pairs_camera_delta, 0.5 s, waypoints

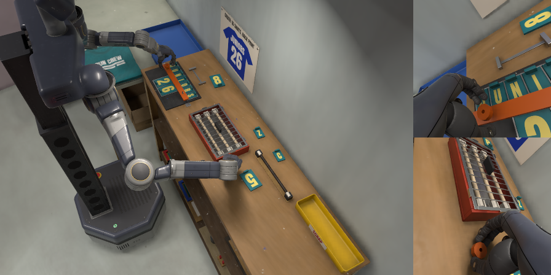R 82 146 1418, 0 60 80, 22 -78 59, 23, tips 15 26 124, 24 65 125, 6 64 125, -10 41 66, -21 39 60. L -205 -375 1776, -1 60 80, -76 51 -40, 44, tips 15 -17 124, 24 -76 126, 6 -76 126, -10 -40 66, -21 -39 60. Base. Camera 1243, 0 -60 -80

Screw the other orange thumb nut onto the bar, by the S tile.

R: position x=-2 y=-34 z=-36 rotation rx=+0.0 ry=-1.2 rz=-1.6 grip=-17 thumb thumb_x=+1 thumb_y=+8 thumb_z=-2 index index_x=+0 index_y=-3 index_z=-1 middle middle_x=+1 middle_y=-5 middle_z=-2 ring ring_x=+0 ring_y=+0 ring_z=-3 little little_x=+1 little_y=+0 little_z=-3 | L: rotation rx=-0.1 ry=+0.0 rz=+0.0 thumb thumb_x=+0 thumb_y=+0 thumb_z=+0 index index_x=+0 index_y=+0 index_z=+0 middle middle_x=+0 middle_y=+0 middle_z=+0 ring ring_x=+0 ring_y=+0 ring_z=+0 little little_x=+0 little_y=+0 little_z=+0 | base forward=+0 left=+0 turn_left=+0.0
